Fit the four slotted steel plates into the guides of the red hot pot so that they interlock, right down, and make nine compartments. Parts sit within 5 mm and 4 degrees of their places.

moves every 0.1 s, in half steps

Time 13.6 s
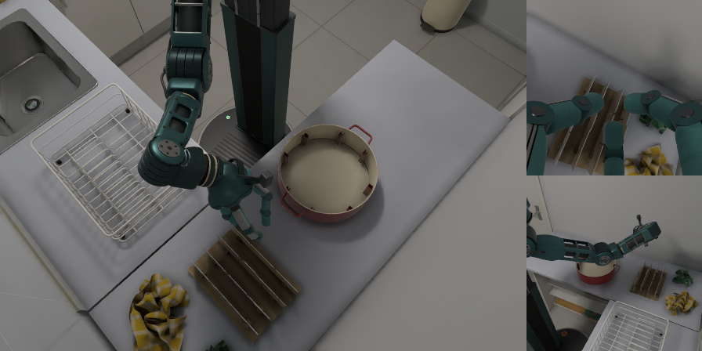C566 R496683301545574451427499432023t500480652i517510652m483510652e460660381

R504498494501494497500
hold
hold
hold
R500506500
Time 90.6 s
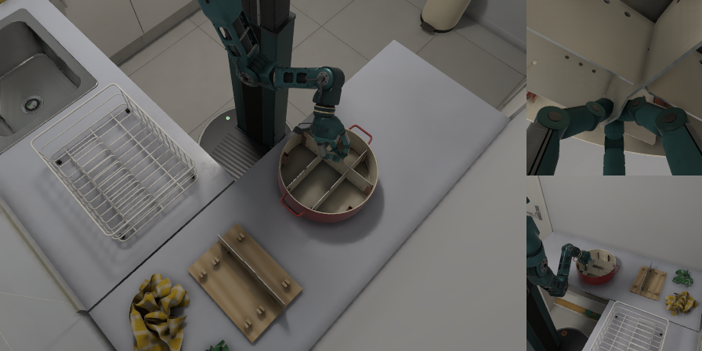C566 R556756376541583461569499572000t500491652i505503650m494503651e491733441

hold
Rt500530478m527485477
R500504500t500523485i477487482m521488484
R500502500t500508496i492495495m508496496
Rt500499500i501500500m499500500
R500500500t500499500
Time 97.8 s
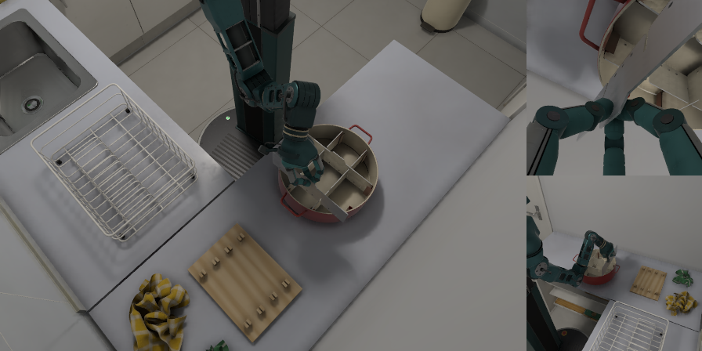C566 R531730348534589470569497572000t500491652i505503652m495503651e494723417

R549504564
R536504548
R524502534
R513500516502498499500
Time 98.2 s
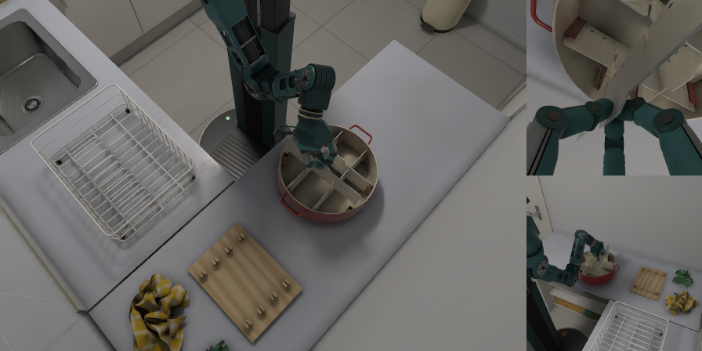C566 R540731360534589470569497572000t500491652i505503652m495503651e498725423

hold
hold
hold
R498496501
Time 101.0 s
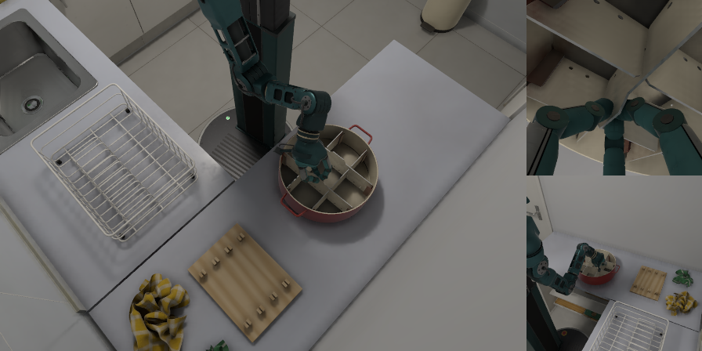C566 R539756359532590470569499573000t500491652i505503652m495503651e490731431

hold
Rt500514492i482490487m517490488
Rt500500501i499500500m501500500
R500500500t500499500i501500500m499500500
R499498498t500499500i501501500m499501500
R499496498t500499499i501501499m499501499
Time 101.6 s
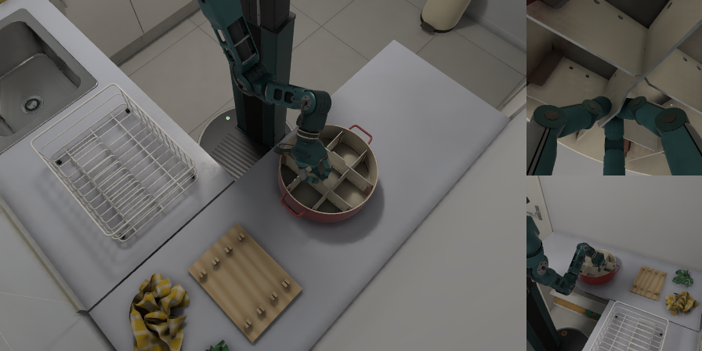C566 R539756359532590471569499573003t500488653i507504652m492504652e490731431

R500490500t500498499i502501499m498501499
R500474500t500492499i509505500m492505500
R497458503t500484499i516509500m486508500
R494442511497500497500t500482500i517510501m483510501
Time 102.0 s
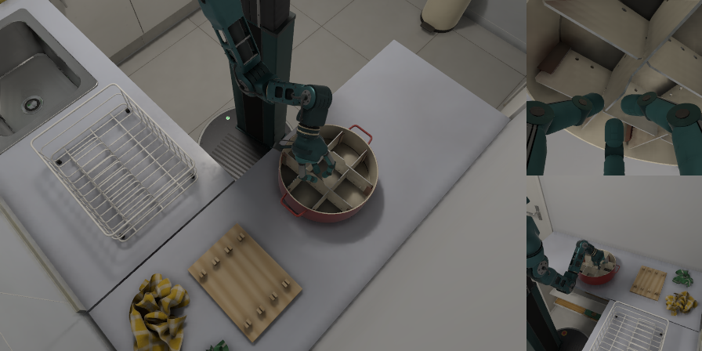C566 R538749359533590470569499573025t500476652i517510652m483510652e491730430

R488432524492500497500t500482501i517510501m483510501
R477434546486500493500t500483501i516509501m483510501
R467446563483500490500t500483500i516509500m483510500
R462462567481500490500t500486500i514508500m486508500
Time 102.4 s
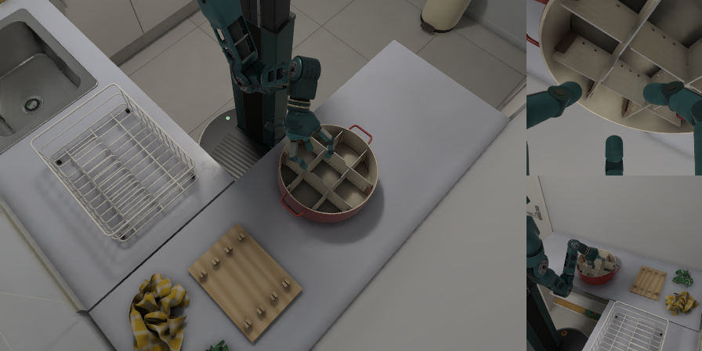C566 R533735370538584460569503572070t500455653i536521653m463521653e488733435

R467478563481500490500t500492500
R475490546486500493500t500497500
R484494530491500495500
R493498514
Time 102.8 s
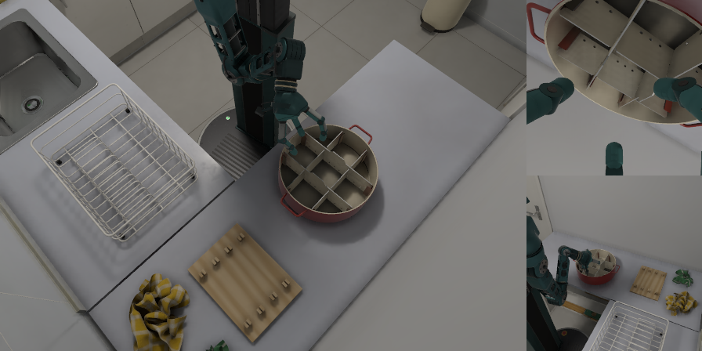C566 R528733379542577453569506572083t500450653i543525653m457525653e480737445

hold
hold
R500500500
hold
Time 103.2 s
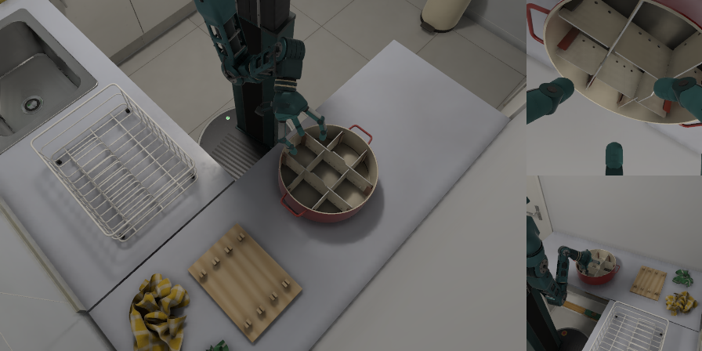C566 R528733379542577453569506572083t500450653i543525653m457525653e479737446

hold
hold
hold
hold
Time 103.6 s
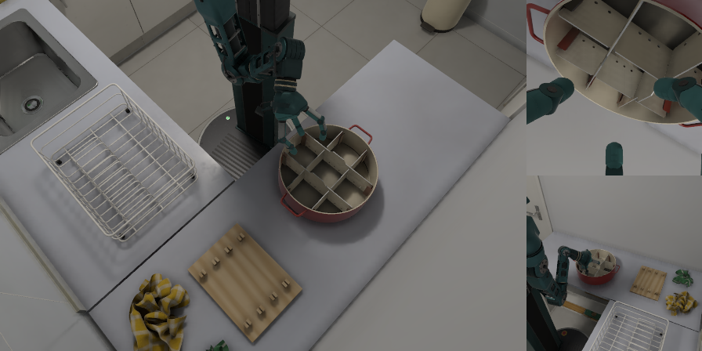C566 R528733379542577453569506572083t500450653i543525653m457525653e479737446

hold
hold
hold
hold
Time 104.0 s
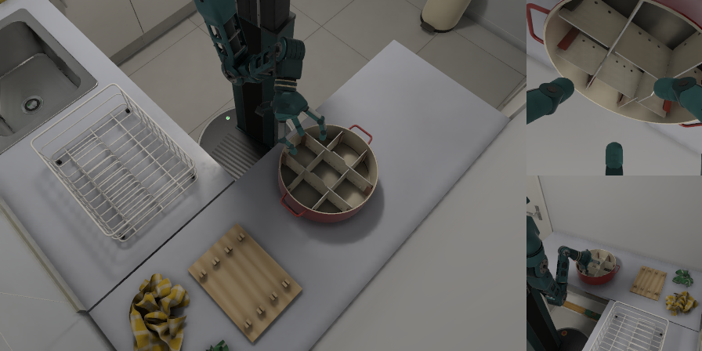C566 R528733379542577453569506572083t500450653i543525653m457525653e479737446

done
